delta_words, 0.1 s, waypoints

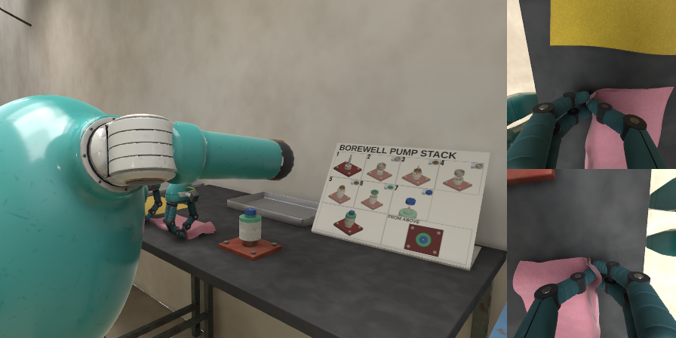R -199 335 978, 0 100 1, -73 1 -69, 0, tips 0 -3 141, 12 9 144, -12 7 144. L -338 333 1119, -1 100 -1, 72 1 69, 0, tips 0 3 143, 12 -11 145, -12 -6 145. Base. Camera 356, 0 15 99, 100 -1 0

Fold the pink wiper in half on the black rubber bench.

R up 5 tipaway 1t500489502i500507500m500508500 L up 4 tipright 1t500510500i500494500m500491500 B500500500
